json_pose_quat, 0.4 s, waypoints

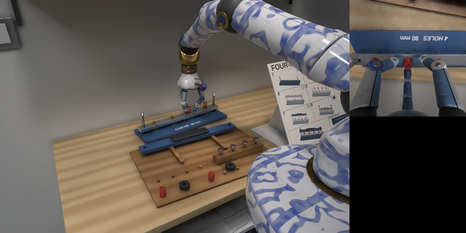R 679 -6 64, 1 0 -100, 44 90 1, 26, tips 0 -21 147, 18 11 147, -18 10 146. Base. Camera -121 462 488, 80 -40 -44, -46 -89 -4
{"arm": {"position": [0.679, -0.006, 0.064], "rotation": [0.003, 0.224, 0.975, 0.003], "gripper": 0.026, "thumb": [0.000, -0.021, 0.147], "index": [0.018, 0.011, 0.147], "middle": [-0.018, 0.010, 0.146]}, "base": [0.000, 0.000, 0.000]}

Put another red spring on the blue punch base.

{"arm": {"position": [0.670, -0.002, 0.103], "middle": [-0.019, 0.011, 0.147]}}
